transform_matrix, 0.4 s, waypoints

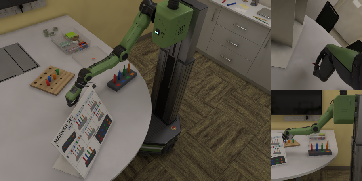R 698 -149 52, 9 -12 -99, 98 19 7, 0, tips 17 36 107, 20 51 108, 7 44 65, -10 42 57. Base. Camera 1163 834 1247, -52 -49 -70, -74 66 8
matrix: -0.178 0.980 0.089 0.698 0.975 0.188 -0.118 -0.149 -0.133 0.066 -0.989 0.052; gripper: 0.000; thumb: 0.017 0.036 0.107; index: 0.020 0.051 0.108; middle: 0.007 0.044 0.065; ring: -0.010 0.042 0.057
base: 0.000 0.000 0.000

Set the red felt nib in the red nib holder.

matrix: -0.343 0.876 0.339 0.711 0.830 0.451 -0.327 -0.169 -0.439 0.169 -0.882 0.079; thumb: 0.018 0.040 0.104; index: 0.020 0.046 0.106
